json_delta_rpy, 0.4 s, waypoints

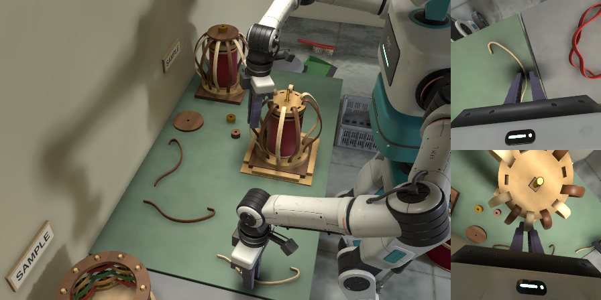R 467 34 157, 5 2 -100, -37 93 0, 11. L 431 443 13, 0 0 -100, 33 94 0, 21. Base. Camera 412 1019 958, 10 -73 -68, -99 -13 -1

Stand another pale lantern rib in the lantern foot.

{"right": {"position": {"x": 0.1, "y": -0.1, "z": -1.2}, "grip": 0.20}, "left": {"position": {"x": 0.1, "y": 0.0, "z": -0.1}, "grip": 0.00}, "base": {"forward": -0.1, "left": 0.0, "turn_left": 0.0}}
